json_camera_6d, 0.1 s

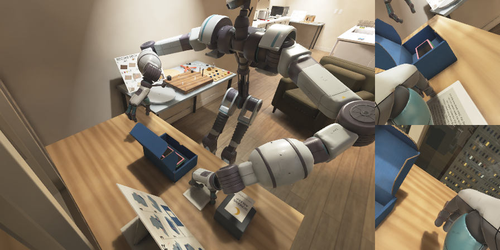R -267 -53 1018, -4 79 61, -69 42 -59, 66, tips 21 15 153, 30 101 155, 6 101 154. L 63 301 814, -7 80 60, 72 46 -52, 81, tips 21 12 152, 21 -123 155, 9 -55 93. Base. Camera 751, 4 -79 -62
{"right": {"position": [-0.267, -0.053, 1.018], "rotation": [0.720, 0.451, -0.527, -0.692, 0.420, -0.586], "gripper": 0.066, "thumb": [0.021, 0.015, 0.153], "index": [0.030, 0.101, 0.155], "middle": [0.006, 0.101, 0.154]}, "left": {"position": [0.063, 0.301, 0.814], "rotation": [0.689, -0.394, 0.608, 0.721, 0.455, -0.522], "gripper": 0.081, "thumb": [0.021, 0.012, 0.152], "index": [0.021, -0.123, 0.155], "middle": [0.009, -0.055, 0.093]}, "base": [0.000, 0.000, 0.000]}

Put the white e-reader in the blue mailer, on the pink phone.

{"right": {"position": [-0.268, -0.052, 1.017], "rotation": [0.720, 0.451, -0.527, -0.692, 0.421, -0.586], "gripper": 0.066, "thumb": [0.021, 0.015, 0.153], "index": [0.030, 0.101, 0.155], "middle": [0.006, 0.101, 0.154]}, "left": {"position": [0.064, 0.308, 0.818], "rotation": [0.689, -0.397, 0.606, 0.721, 0.461, -0.517], "gripper": 0.061, "thumb": [0.021, -0.004, 0.153], "index": [0.021, -0.112, 0.155], "middle": [0.009, -0.055, 0.093]}, "base": [0.000, 0.000, 0.000]}
